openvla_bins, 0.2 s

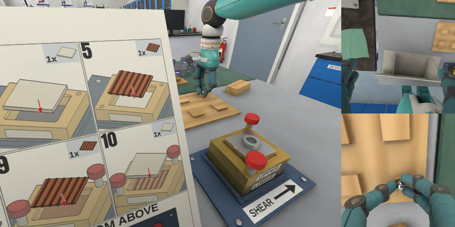R 122 -83 537, 0 84 55, -40 -50 77, 7, tips 0 -11 144, 12 12 147, -12 14 146. L -353 -241 62, 0 84 55, 91 -23 35, 126, tips 0 75 145, 12 -74 147, -12 -74 147. Base. Head -25 33. Camera 256, 0 -84 -54

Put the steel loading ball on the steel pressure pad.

128 122 124 128 128 128 0 128 129 128 128 127 127 128 126 128 128 128 128 128 128 128 255 128 128 128 128 128 128 128 128 128 128 128 128 128 128
